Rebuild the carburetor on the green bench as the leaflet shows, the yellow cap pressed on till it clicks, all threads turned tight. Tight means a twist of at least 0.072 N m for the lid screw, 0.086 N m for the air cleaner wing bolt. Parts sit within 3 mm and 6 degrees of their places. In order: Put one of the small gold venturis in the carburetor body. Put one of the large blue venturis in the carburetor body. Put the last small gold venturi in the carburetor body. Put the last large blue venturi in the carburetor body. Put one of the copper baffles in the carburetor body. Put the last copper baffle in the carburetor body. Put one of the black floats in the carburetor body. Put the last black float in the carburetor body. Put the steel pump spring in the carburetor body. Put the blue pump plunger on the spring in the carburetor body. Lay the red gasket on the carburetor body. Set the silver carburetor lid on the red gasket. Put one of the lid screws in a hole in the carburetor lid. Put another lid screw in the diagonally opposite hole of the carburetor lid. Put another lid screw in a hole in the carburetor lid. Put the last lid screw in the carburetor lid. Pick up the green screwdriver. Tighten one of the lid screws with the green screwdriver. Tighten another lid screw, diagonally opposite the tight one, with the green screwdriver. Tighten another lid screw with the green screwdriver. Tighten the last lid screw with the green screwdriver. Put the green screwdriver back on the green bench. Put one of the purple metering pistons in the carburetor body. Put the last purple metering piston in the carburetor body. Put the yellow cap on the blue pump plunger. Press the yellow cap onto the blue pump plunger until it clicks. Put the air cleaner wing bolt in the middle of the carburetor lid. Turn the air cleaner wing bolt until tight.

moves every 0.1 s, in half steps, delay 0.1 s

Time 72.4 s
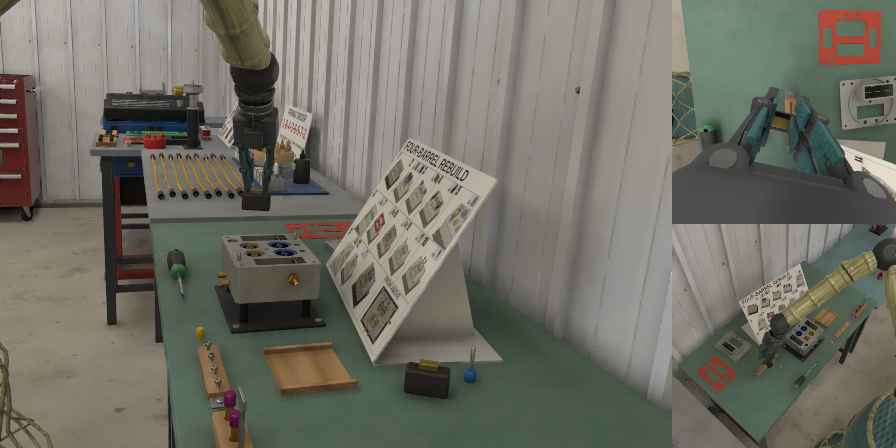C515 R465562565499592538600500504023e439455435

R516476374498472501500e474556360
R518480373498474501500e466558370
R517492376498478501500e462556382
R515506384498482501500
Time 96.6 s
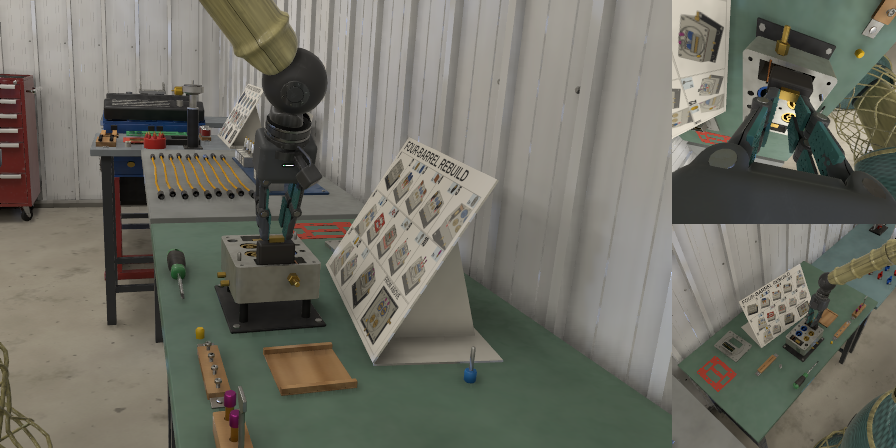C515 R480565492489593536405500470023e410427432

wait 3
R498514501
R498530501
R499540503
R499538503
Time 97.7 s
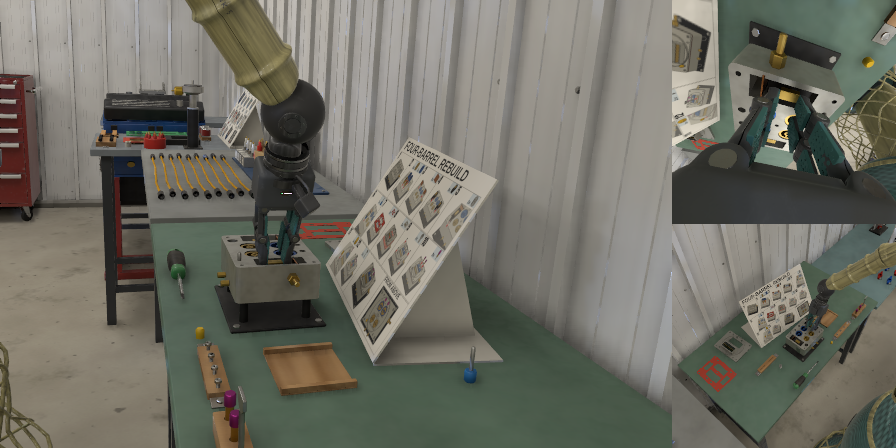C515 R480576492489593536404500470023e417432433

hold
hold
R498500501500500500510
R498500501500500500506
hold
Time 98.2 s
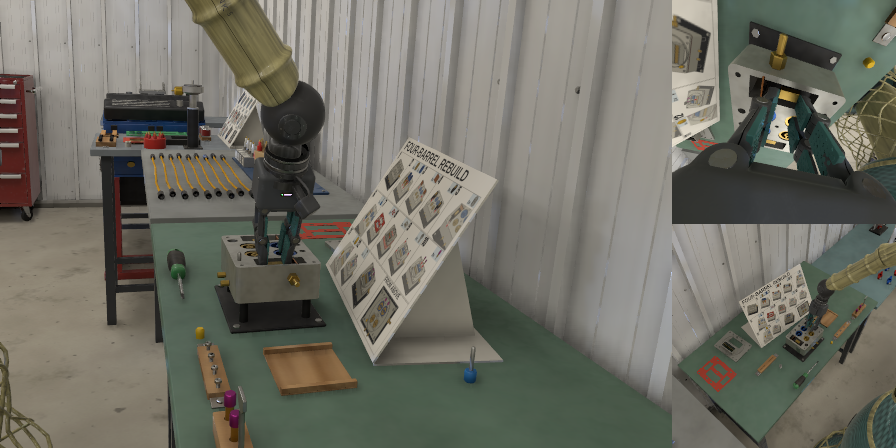C515 R480576492489593536404500470033e417432433

hold
hold
hold
R498474508
R493448523497500499500
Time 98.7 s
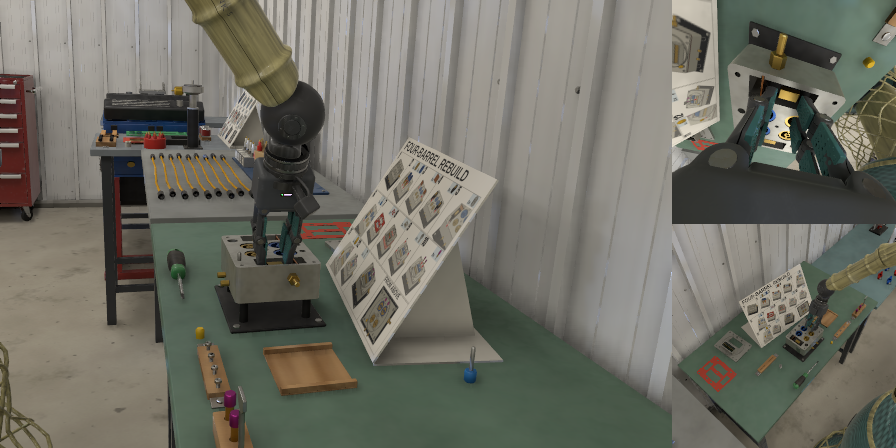C515 R480574493489593536404500470029e415430434

R480446559491496496500e471456563
R469460597485492495505e479452605
R467480617482490494500e486456636
R465498621480488494500e487466649
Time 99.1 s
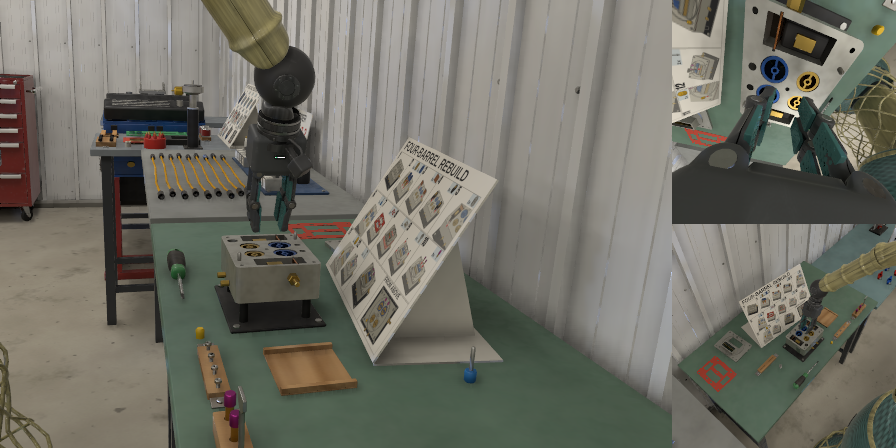C515 R474565511491596527406500466034e410420454

R463514618481488493500e488480654
R463524618481488493500e487490657
R465538618480488491500e489504660
R468554612482488490500e491520659
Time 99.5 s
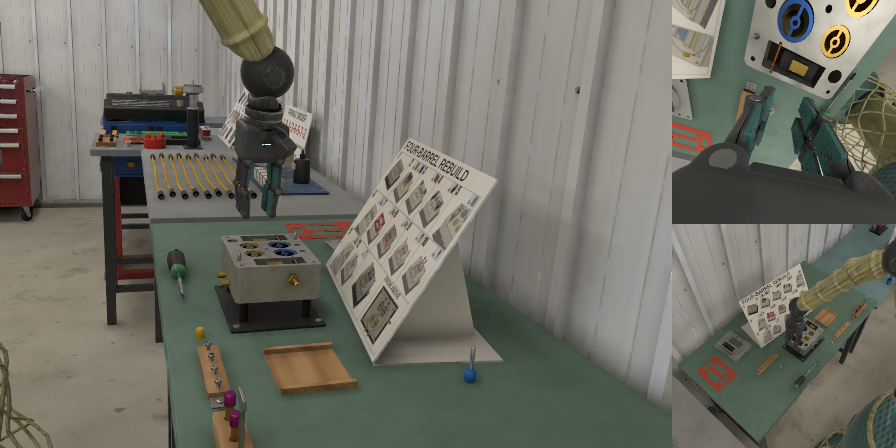C515 R466570537494599511410500457034e407418490

R473576590485490491500
R479590565486492492500
R490582537492494495500
R496560517
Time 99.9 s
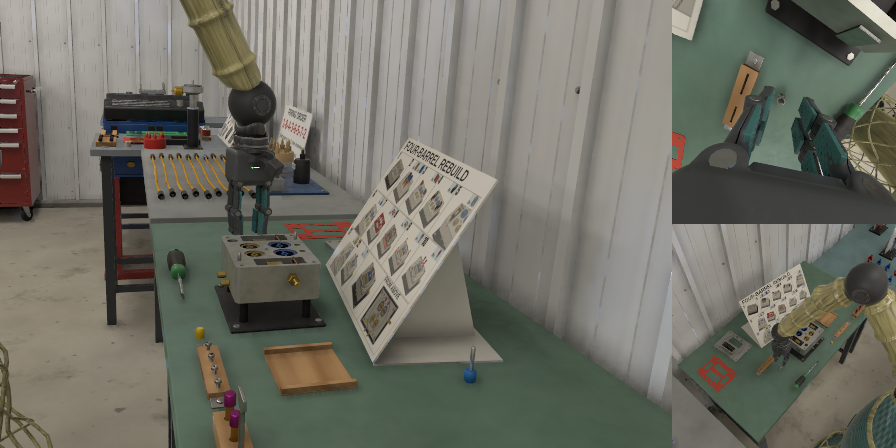C515 R462587552499600500412499452034e408428518

R498530501
hold
R500498500499500498500
hold
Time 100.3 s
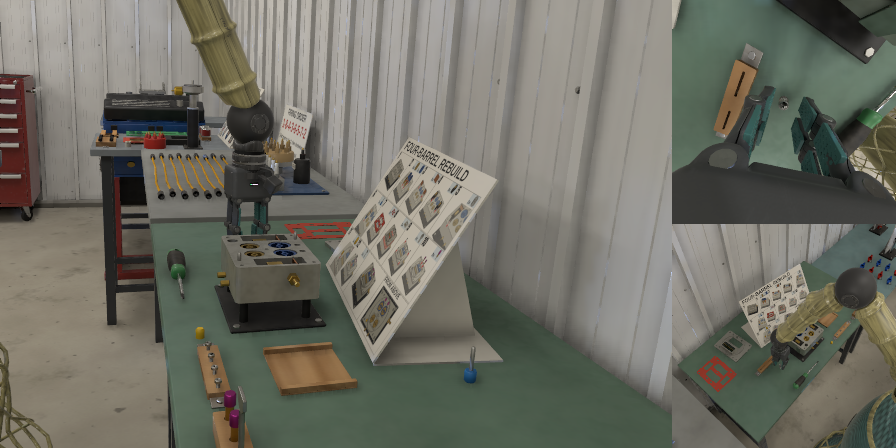C515 R462591552500600500413500451034e410430520

hold
hold
hold
R501500497
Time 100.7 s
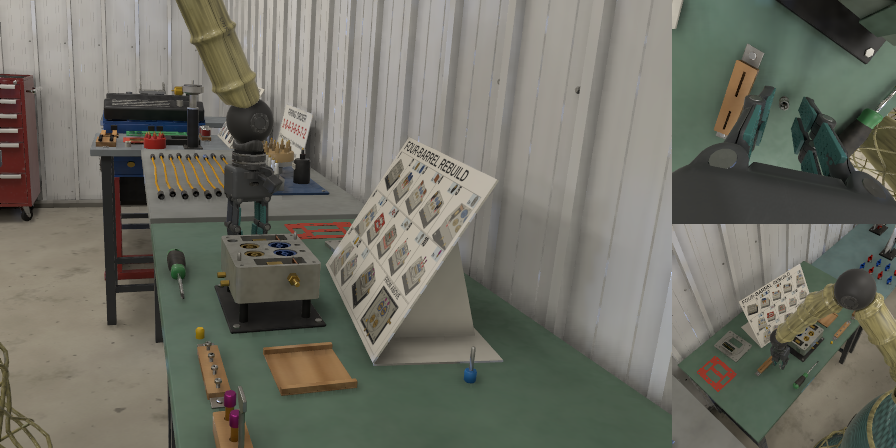C515 R462591552500600500413500451034e410430521

hold
R500500500
hold
hold
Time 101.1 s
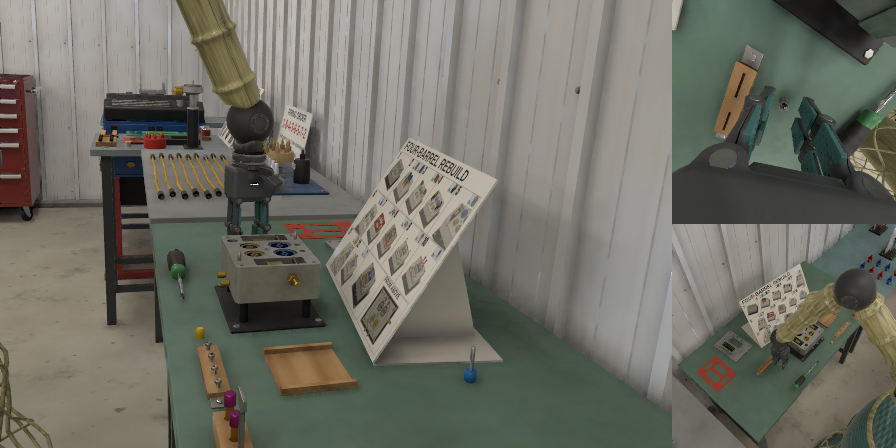C515 R462591552500600500413500451034e410430520

hold
R498512501
R498524501
R499528503
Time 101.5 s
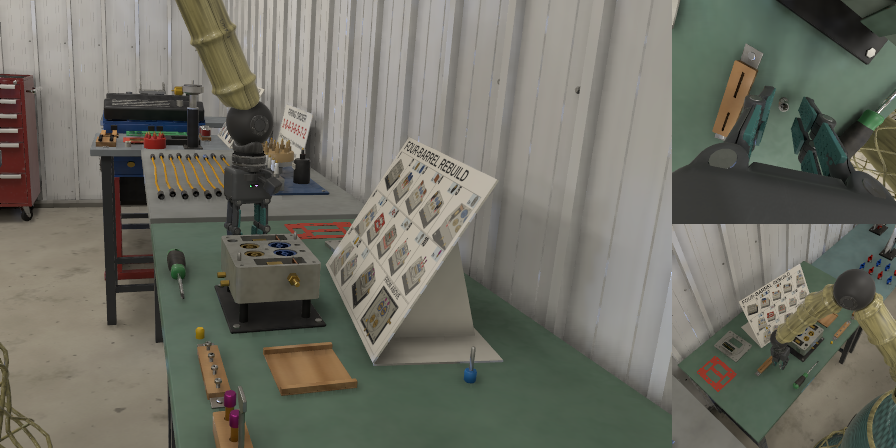C515 R462594552500600500413500451034e411432521

R501524502
R500512500
hold
hold
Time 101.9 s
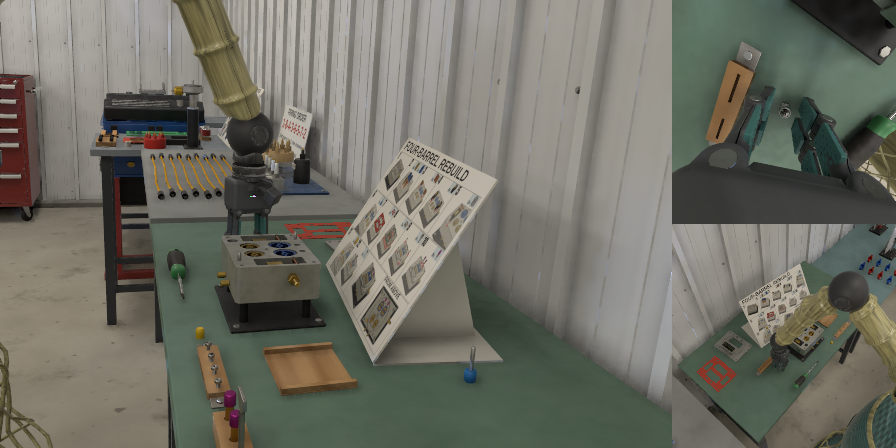C515 R462597552500600500413500451034e413434523

R497500499500500500466
hold
R500500500
hold
hold
